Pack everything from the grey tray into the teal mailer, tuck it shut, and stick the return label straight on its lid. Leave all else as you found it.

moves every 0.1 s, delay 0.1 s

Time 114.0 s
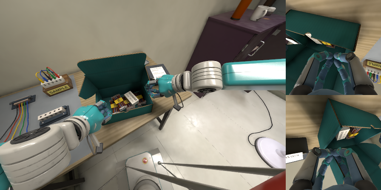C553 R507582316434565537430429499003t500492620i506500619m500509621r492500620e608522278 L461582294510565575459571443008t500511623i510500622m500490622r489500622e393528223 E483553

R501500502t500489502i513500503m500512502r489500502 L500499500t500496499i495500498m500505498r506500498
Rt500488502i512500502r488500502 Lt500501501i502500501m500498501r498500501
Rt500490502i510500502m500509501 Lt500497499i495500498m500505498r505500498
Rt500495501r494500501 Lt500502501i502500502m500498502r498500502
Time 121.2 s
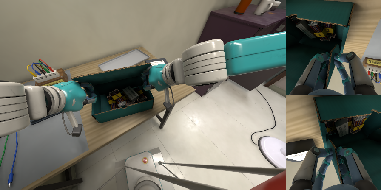C553 R502567315452571551430434527005t500490620i507500621m500508621r490500623e599515293 L453566301510572569458566437004t500510620i507500622m500492621r489500623e382507241 E483553

R504515495505486503500t500503498i486502490m499486491r518502489 L500514494506514500500i479498485r522498486e492500489
R503512496502489501500t500501499i495501497m500495497r507501497 L500510496503510500500i479498484r523498486
R502507498500494499500t500499500i500500499m500500499r501500500 L501506498t500495497i479498484r523498486
Rt500497501i501500500m500501500r499500500 Li478498483r523498486
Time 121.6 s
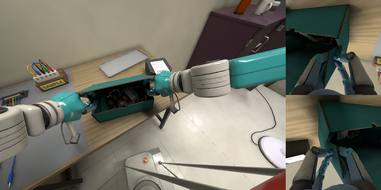C553 R503570314441564549431428511006t500490620i509500621m500509622r488500623e604515290 L453570300520563575449572453004t500509620i507500622m500492621r487500622e379509236 E483553

Rt500496501i502500500m500502500r498500500 Li478498483m500519486r523497486
Rt500495500i503500499m500503499r497500499 Li478497483r523497486
Rt500490501i510500500m500510500r492500499 Lt500496498i478497483r523497487
Rt500491502i510500501m500512501r493500500 Li478497483r523497487
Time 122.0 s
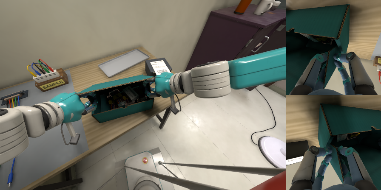C553 R504572313441565547430429510014t500485620i511500621m500512622r485500623e605514291 L453570300520563575449572453004t500510620i507500622m500492621r487500622e379509235 E483553

Rt500496502i508500502m500511501 Li478497483m499520486r523497487
R500500501t500499502m500504501 Li478497483m499520486r523497487
Rt500498501i501500501m500500501r501500500 Li478497483m499520486r523496487
Rt500502499i493500497m500492497r508500497 Li478496483m499520486r523496487
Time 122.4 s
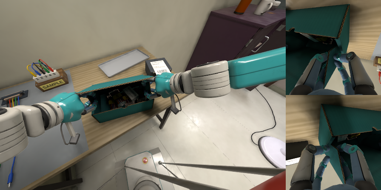C553 R504572313440565547430429509028t500480622i520500623m500522622r479500623e605514291 L453570300520563575449572453004t500510620i507500622m500492621r487500622e379509236 E483553

Rt500506497i488500494m500486494r513500494 Li478496482m499520485r523496486
R500499501t500502499i495500498m500494498r506500498 Lt500497499i477496482m499520485r523496487
Rt500496502i507500503m500507503r493500503 Li477496482m499520485r523496487
R503498494t500492503i514500504m500515505r486500504 Li477496482m499520485r523496487
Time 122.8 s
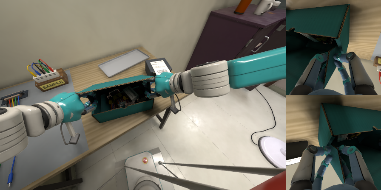C553 R504572313440565547430429509017t500483621i513500620m500513620r487500620e605514291 L453570300520563575449572453004t500510620i507500622m500492621r487500622e379509236 E483553

R507497483i511500503m500515504r488500503 Li477496482m499520485r523496487
R509496474i506500501m500508501r494500501e510503489 Lt500498499i477496482m499520485r523496487
R510496471t500498500m500501499e510504487 Li477496482m499520485r523496487
R518494480t500497500i502500500m500500499r498500500e517497488 Li477496482m499521485r523496487
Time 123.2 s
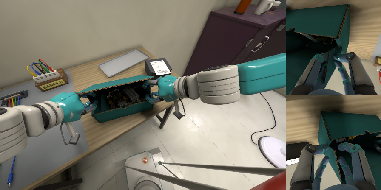C553 R506571307440565547430429510038t500476623i524500623m500527624r475500623e607515288 L453570300520563575449572453005t500510620i507500622m500492621r487500622e379509236 E483553

R531492495e528484491 Li477496481m498521484r523495487
R534485507498501498500t500502499i498500499m500498499r503500499e527472501 Li477496481m498521484r522495486
R524473513495502495500t500508498i490500497m500490497r511500497e516465516 Li477496481m498521484r522495486
R510461515493503491500t500501500i499500500m500498500r502500500e501463529 Li477496481m498521484r522495487
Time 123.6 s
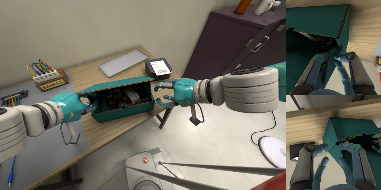C553 R517567303442566547429430511039t500474623i526500623m500527623r474500623e617509285 L453570300521563575449572454005t500510620i507500622m500492621r488500622e379509235 E483553

R499453515490504488500t500505498i491500497m500491497r509500497e487462538 Li477496481m498521484r522495487
R493450514489505487500t500500501i501500501m500500501r498500501e476461542 L500503498496502499500t500499500i487498492m499511493r512497495
R490452512488505487500t500503499i495500498m500495498r505500498 L501504498496503500500t500500499i499500500m500501500r501500500
R484459507488505487500t500508497i489500495m500489495r512500495 L501504497t500502500i501500500m500499500r499500500
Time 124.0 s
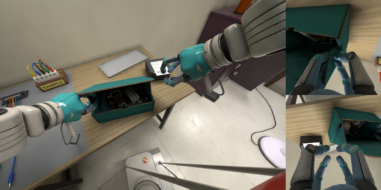C553 R519547310458582539419447525027t500479622i519500621m500520621r481500622e610488304 L453570300522564574448572453005t500510620i507500622m500492622r488500623e379508236 E483553

R477468502489504488500t500501500i499500500m500499500r501500500 L501503498t500503500i503500500m500498500r497500500
R468480496490504488500t500504499i495500499m500495499r505500498 L502500493t500501500i500500499m500500499r500500499
R460491491490504489500t500494503i509500504m500508504r490500504 L505497481t500501500i501500499m500499499r499500499
R453498487491504490500r492500503 L507495472t500512502i514500500m500488501r490500500
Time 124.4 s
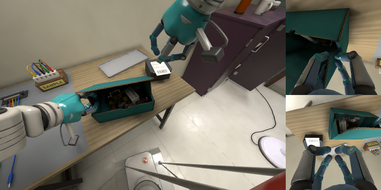C553 R510536310474592528414465536018t500483621i514500620m500515620r486500620e594483313 L453571298523565572448571453010t500513620i509500622m500490622r485500623e379508235 E483553

R451502485492503490500m500507503 L506494470t500510502i515500501m500486501r489500500e497505488
R450504484492503490500 L494493474t500508502r492500501
R449505485492504490500e432501495 L473492481t500505501i509500501m500491501r494500501
R462511481496503494500e450503492 L463491496497500500500t500508501i509500500m500491501r493500500
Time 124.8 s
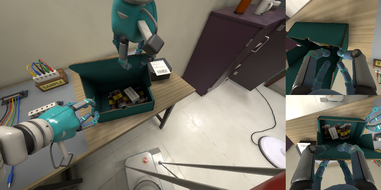C553 R486537304492599515412486545030t500478623i521500623m500522623r479500623e556485317 L453569285523566572447571452032t500523622i522500623m500478622r476500623e373507227 E483553

R487521474503501499500 L467491515493500499500t500516501i516500500m500484501r486500500
R506529470508500503500 L476491534490500498500t500522500i522500500m500478500r479500500
R512532469510500504500 L482492545488499498500t500525500i526500500m500474500r474500500e499462536
R510532469510500503500 L485493549487498498500t500524500i528500500m500472500r472500500e508461545
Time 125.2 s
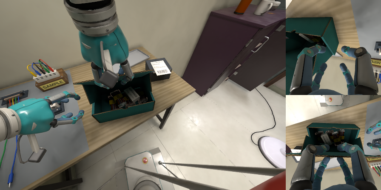C553 R481547293494598520412485546032t500478623i522500623m500523624r479500623e550492313 L439566294524573564449566445069t500542623i540500624m500460624r460500624e368491235 E483553

R509531469510500503500 L489495549486499498500t500523500i526500500m500474500r474500500
R509532473512500504500m500498499 L495498549486499498500i517500499m500483499r483500499
R507533481514500504500t500502499 L502501548486499498500t500509499
R504530489514499504500 L504503543487499499500e545463554
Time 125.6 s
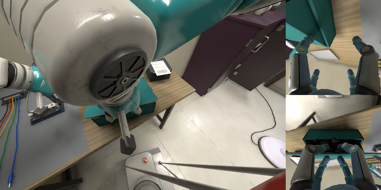C553 R485561282489592537414472542033t500476624i522500623m500523623r478500623e546503307 L436565316526583549452555432123t500568624i568500624m500432624r432500624e379476256 E483553

R502523493511499503500t500503499m500498500 L504502534490499499500e545467544
R502518495509500502500t500504499m500497500r501500501 L503501528492499499500e535486528
R501517496509500502500i497500499m500496498r503500499 L504502525493499499500e523506515
R502521496508500502500t500508497i492500497m500491497r509500497 L509506524492500499500e518524508
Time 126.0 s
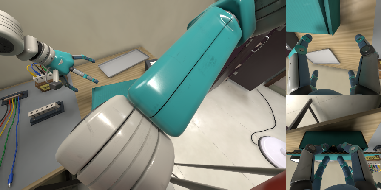C553 R485569279484584551415462537034t500476624i522500623m500523623r477500623e543507302 L438566330527588539454547425126t500570623i570500623m500431623r430500623e392468268 E483553

R502527497507500501500t500513494i487500494m500486494r515500494 L516512528491500499500
R502532498507499501500t500517493i484500493m500481493r520500493 L523520528490500498500
R502536499505499500500t500520491i480500490m500476491r525500491 L530528520491500498500
R502539502502500498500 L532530511493500499500
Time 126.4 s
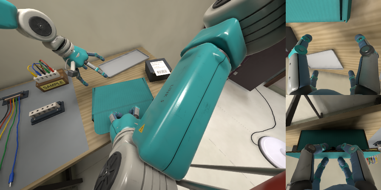C553 R485574280478570568419448527036t500475624i519500621m500524620r473500621e539512297 L445571342528592528455538419126t500570623i570500623m500431623r430500623e404482272 E483553

R500496502497500499500m500479494r529500491 L486488496503500501500
Rr529500492
Rm500479493
Rt500509496i488500493m500483493
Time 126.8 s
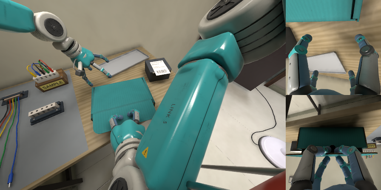C553 R485573279475564573420444522021t500484620i512500619m500518619r479500621e538514295 L446572342528592526455537419126t500570623i570500623m500431623r430500623e405484272 E483553

Rt500510495i488500493
R502505502
R502504502
R502503501
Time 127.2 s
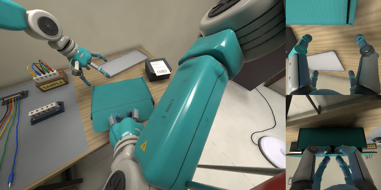C553 R484573279476565572420445523021t500484621i513500620m500518620r479500621e539513296 L445572342529592527455538419126t500570623i570500623m500431623r430500623e404483272 E483553

R502502501
R501502501
R501502501
R501501501
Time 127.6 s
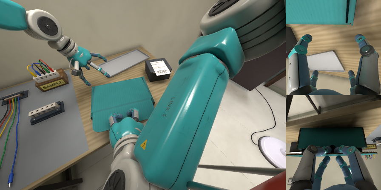C553 R484572279476566571420445524020t500484620i512500619m500518620r480500621e539513296 L445572342529592527455538419126t500570623i570500623m500431623r430500623e404483272 E483553

R501500501
R501500501
R501500501t500506497i491500495m500486494r516500493
Rt500503499i496500498m500491497r511500496
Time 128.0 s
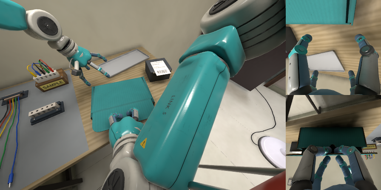C553 R484572279476566571420445524018t500485620i512500619m500517620r481500621e539513296 L445572342529592527455538419126t500570623i570500623m500431623r430500623e404483272 E483553

Rt500500501i500500499m500495499r507500498
Rt500499501i501500500m500497500r505500499 L501500500
Rt500498500i503500500m500500501r502500499 L512508501498500499500
R501501501t500493501i509500502m500506502r496500501 L524516502496500499500
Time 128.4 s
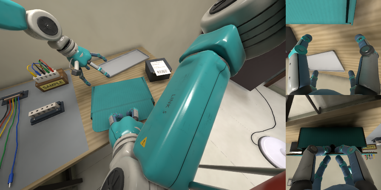C553 R484572279476567570420446524021t500483621i514500620m500517621r481500621e539513296 L445572342529592527455538419126t500570623i570500623m500431623r430500623e404483272 E483553

R502501500t500490502i513500503m500511503r491500502 L529520502495500499500
R502500499t500491502i512500503m500512503r490500502 L528520502495500499500
R501499496i508500501m500508501r490500501 L521517498
R502497493t500501500i501500500m500499500r499500500 L514512495499500500500
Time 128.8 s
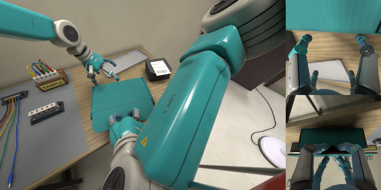C553 R485572278477568570419447525041t500472623i526500623m500526623r474500623e539513296 L457581342530593520455532416126t500570623i570500623m500431623r430500623e422495272 E483553

R503494491495501498500t500506498i493500498m500492498r508500498e500497502 L506506496
R503491492489502495500t500509497i489500497m500488496r513500497
R502492497488502495500i490500497
R500496501490501496500t500505499i492500498m500492498r508500498
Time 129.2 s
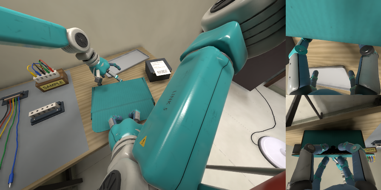C553 R486570275481576563417453532028t500479621i520500621m500519621r480500621e541512297 L459584341530593519456532416126t500570623i569500623m500431623r430500623e424497272 E483553

Rt500497502i504500502m500504502r497500502 Li501500500
R500499501498500499500t500500501i499500500m500500501r501500500
Rt500497502i505500502m500507503r494500503
R500499500m500507503r494500502 Li502500499
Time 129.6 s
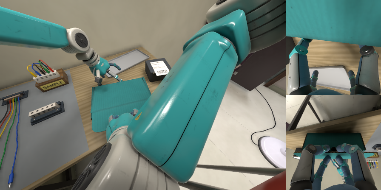C553 R486570276484581557416458535025t500479622i520500622m500518621r482500621e542511299 L459584341530593519456532416126t500570623i569500624m500431623r430500623e424497272 E483553

R500500499501500500500t500499500i503500501m500505502r496500501
R500505497502500500500i500500501m500501501r498500501 L501499498
R501512494504500501500t500501500r501500500 L501498497500501500500
R501515493505500502500i499500500 L501498497i503500499
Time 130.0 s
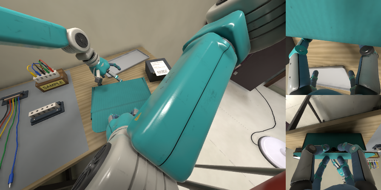C553 R486572275484579559416457534031t500478623i523500623m500523623r477500623e541513297 L460584341530593519456532416126t500570623i569500623m500431623r430500623e423497272 E483553

R501516494505500501500m500499500
R501516497505500501500
R501517499506500502500m500497499
R500518501506500502500m500496499e495507490
